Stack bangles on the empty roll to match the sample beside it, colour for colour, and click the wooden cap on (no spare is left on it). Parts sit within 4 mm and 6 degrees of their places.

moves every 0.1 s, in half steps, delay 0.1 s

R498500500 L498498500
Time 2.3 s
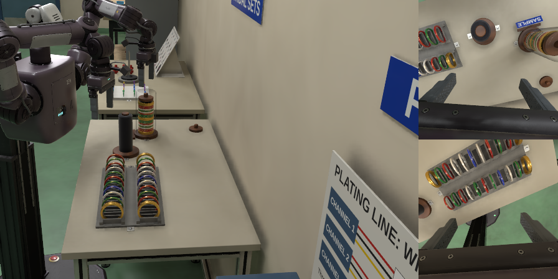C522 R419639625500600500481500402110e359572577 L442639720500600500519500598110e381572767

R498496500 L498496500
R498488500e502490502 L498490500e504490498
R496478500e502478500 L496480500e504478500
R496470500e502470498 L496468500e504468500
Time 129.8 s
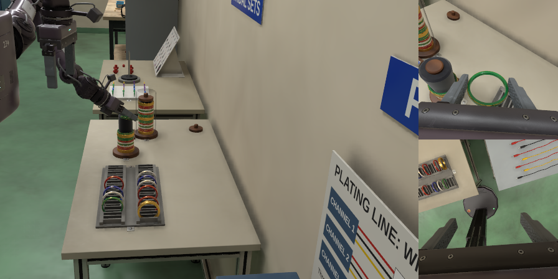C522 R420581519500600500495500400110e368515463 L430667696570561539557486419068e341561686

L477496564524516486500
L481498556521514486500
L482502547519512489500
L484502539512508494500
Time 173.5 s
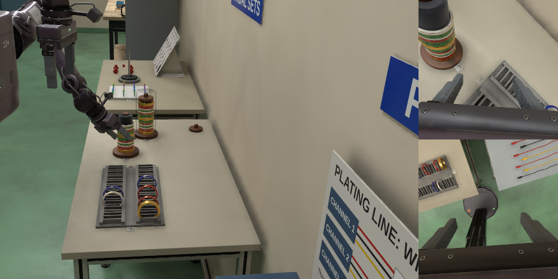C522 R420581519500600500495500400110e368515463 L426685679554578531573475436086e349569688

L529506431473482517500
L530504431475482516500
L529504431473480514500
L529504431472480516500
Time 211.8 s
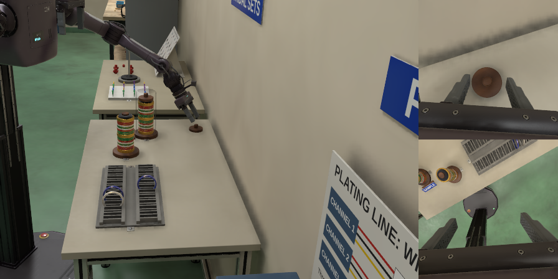C522 R385581666500600500475500403110e322515621 L491703795555582485473500404062e387610820

hold
L496496500
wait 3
L504510497500500500480
L509522496
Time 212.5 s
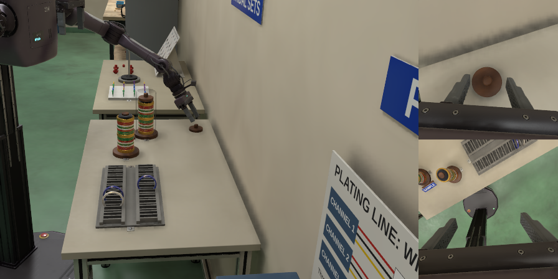C522 R385581666500600500475500403110e322515621 L491703795555582485473500404062e387610820

L507526495500502500500
L505526496
L501524498
L498520499
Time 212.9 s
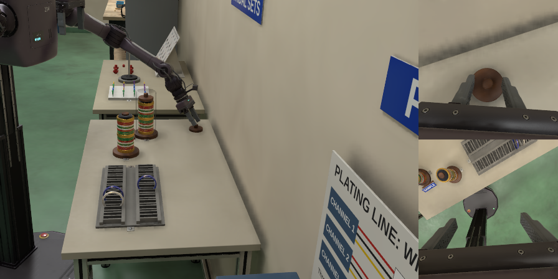C522 R385581666500600500475500403110e322515621 L493709794555582484473500404042e390613815

L496510500
hold
hold
L496498498500500500467
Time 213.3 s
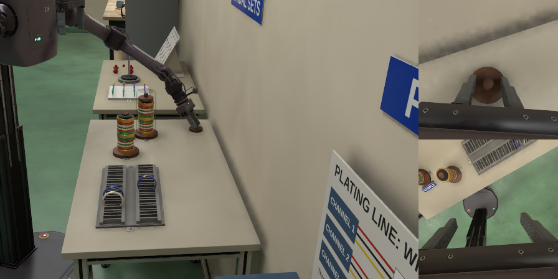C522 R385581666500600500475500403110e322515621 L493712794555582484473500404042e391615812

hold
hold
hold
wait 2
L496490498
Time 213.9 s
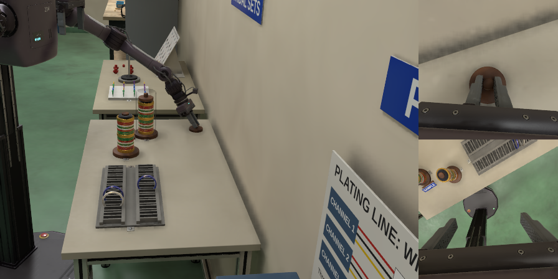C522 R385581666500600500475500403110e322515621 L493712794555582484473500404018e391615812

L498464499
L497434501
L497408501
L496396498
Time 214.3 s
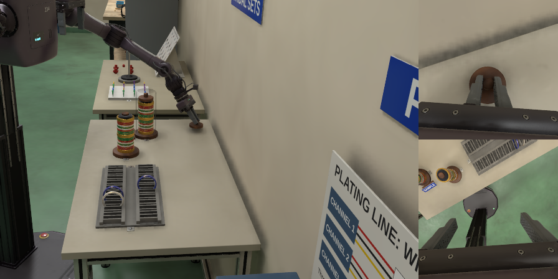C522 R385581666500600500475500403110e322515621 L494705794555582484473500404018e389611817

L496392498
L497392496
L495392493
L487396486
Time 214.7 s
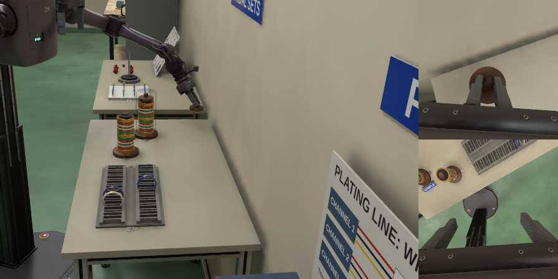C522 R385581666500600500475500403110e322515621 L493682794555582484473500404018e386601826

L467412468
L447432446
L432458431
L426478424
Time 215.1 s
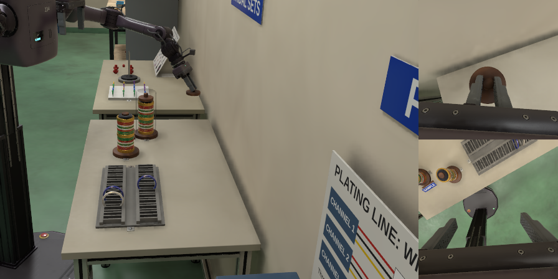C522 R385581666500600500475500403110e322515621 L487664787555582484473500404018e382594832

L426492422
L426498422
L425500423
L425500423
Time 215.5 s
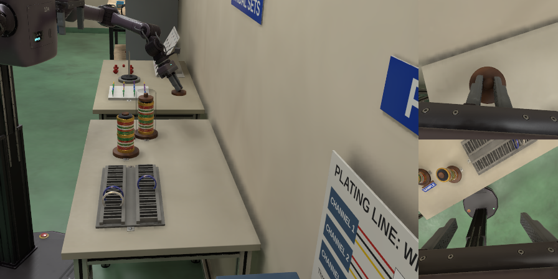C522 R385581666500600500475500403110e322515621 L471661771555582484473500404018e379593834

L423500422
L423498422e522516480
L427496422
L430498426
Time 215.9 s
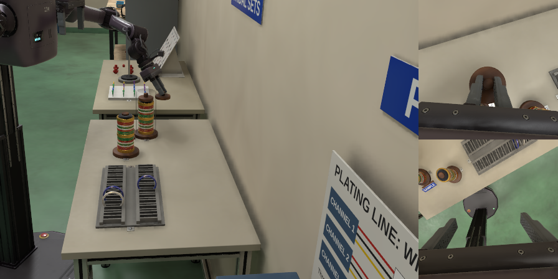C522 R385581666500600500475500403110e322515621 L454661754555582484473500404018e381595832

L432500431
L438500437
L447498446
L456498455
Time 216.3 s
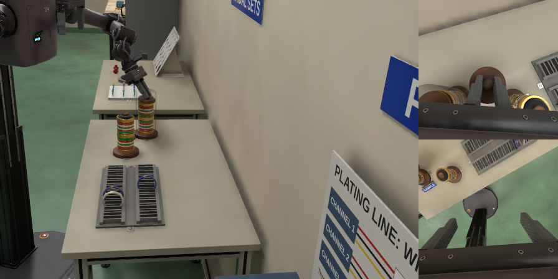C522 R385581666500600500475500403110e322515621 L440661739555582484473500404018e387602825

L463498463
L470498471e527508464
L483498485e518498478
hold
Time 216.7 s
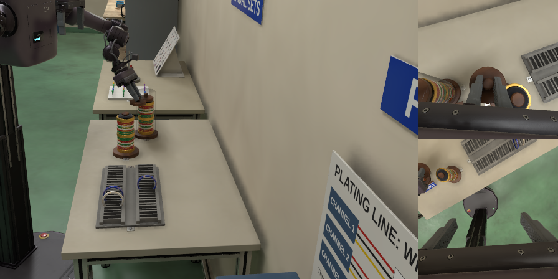C522 R385581665500600500475500403110e322515621 L432661731555582484473500404018e393606816

L497500501
hold
L495498497
L481500477e524496470
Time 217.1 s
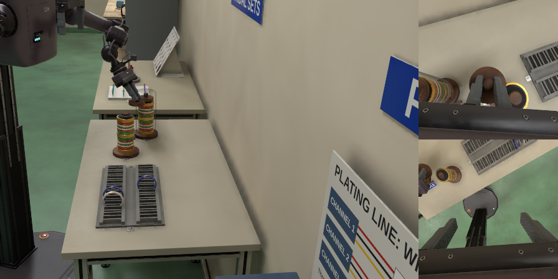C522 R385581665500600500475500403110e322515621 L432661730555582484473500404018e394606816

L465500455e552480441
L462502447e567454426
L467504454e561438425
L474506467e543450439
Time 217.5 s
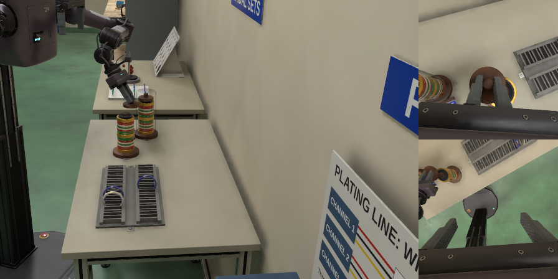C522 R385581666500600500475500403110e322515621 L426662722555582484472500404018e403601805

L480510478502500501500e526470453
L486514488e514486473
L491516495e505494489
L496516500e501496498
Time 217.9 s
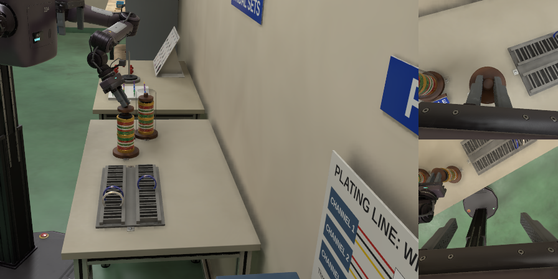C522 R385581665500600500475500403110e322515621 L422664717555582485473501404018e410594794

L497514501e502494501
L497512501e502490501
L497512501e503490499
L497512501e502492496
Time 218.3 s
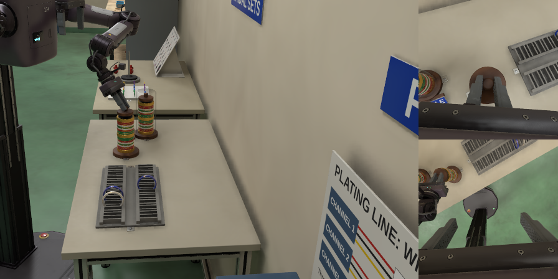C522 R385581665500600500475500403110e322515621 L422668716555582485473500404018e411592794

L495514502e502494496
L495518502
L496522503
hold
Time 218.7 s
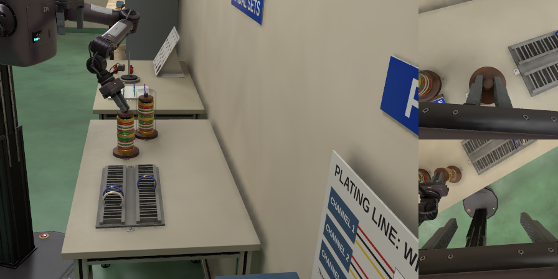C522 R385581665500600500475500403110e322515621 L422669716556581484473500404018e411590793

hold
hold
L496512503
L496504503
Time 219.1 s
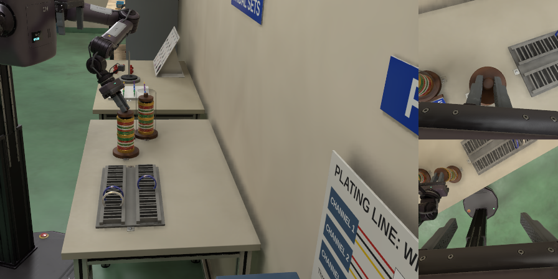C522 R385581665500600500475500403110e323515621 L422669716557581484473500404018e411591793

L496500503
L496498503
hold
hold
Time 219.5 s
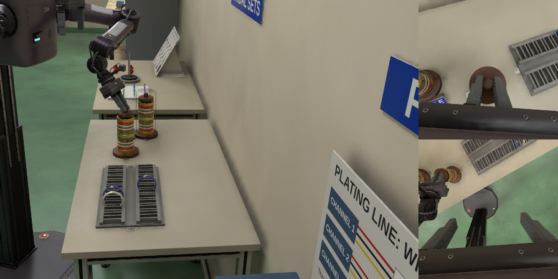C522 R385581665500600500475500403110e322515621 L422669716555582485473501404018e411590793

hold
hold
L497496501500500500532
hold
hold
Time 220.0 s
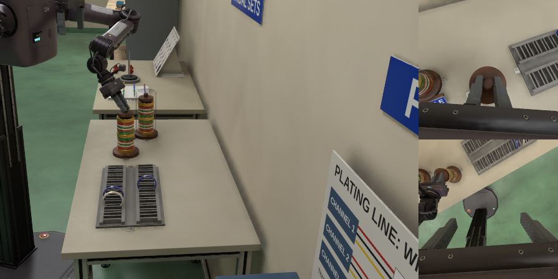C522 R385581665500600500475500403110e322515621 L422669716555582485473501404018e411590793

L495498502
hold
hold
L498494499500500500520
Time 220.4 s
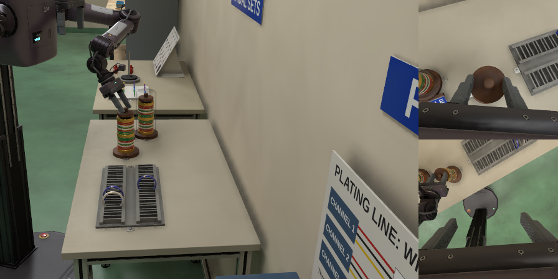C522 R385581665500600500475500403110e322515621 L422669717555582485473500404050e411590793

L498468499e510462489
L497440496e516428477
L500428482e517416462
L502432470e511416452
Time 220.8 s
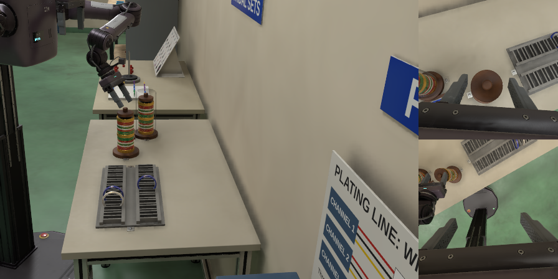C522 R385581665500600500475500403110e322515621 L422660716555582484473500404070e413582791

L504442462e505418446
L504456457e500426448
L504468462e495440453
L503474472e493456465
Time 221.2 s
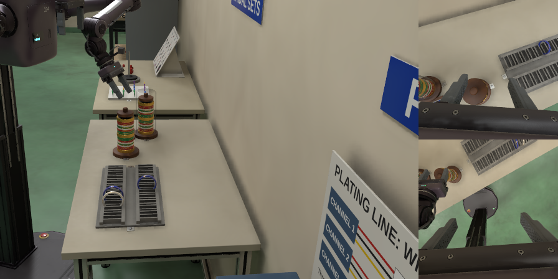C522 R385581665500600500475500403110e322515621 L423649707555582485473500404070e414565779

L500484487e495476484
Le498490499
hold
hold
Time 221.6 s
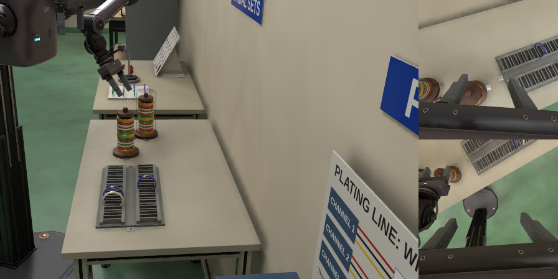C522 R385581665500600500475500403110e322515621 L424646704555582485473500404070e413558774

hold
hold
L497500501
L498500504
L498500504
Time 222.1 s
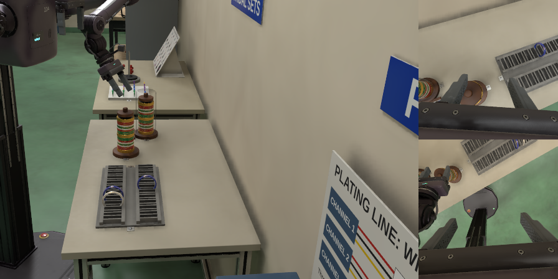C522 R385581665500600500475500403110e322515621 L424646704555582485473500404070e413558775

hold
hold
hold
hold
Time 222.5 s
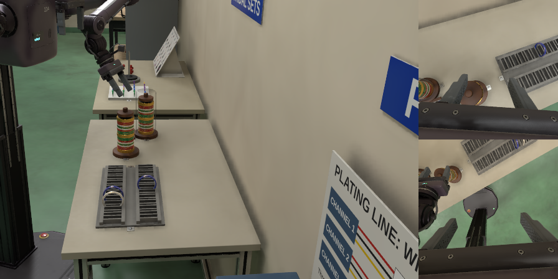C522 R385581665500600500475500403110e322515621 L424646704555582485473500404070e413558775

hold
hold
hold
hold
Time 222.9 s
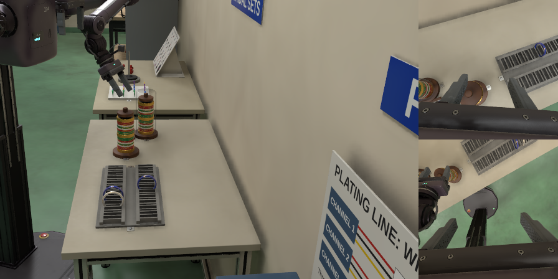C522 R385581665500600500475500403110e322515621 L424646704555582485473500404070e413558775

done
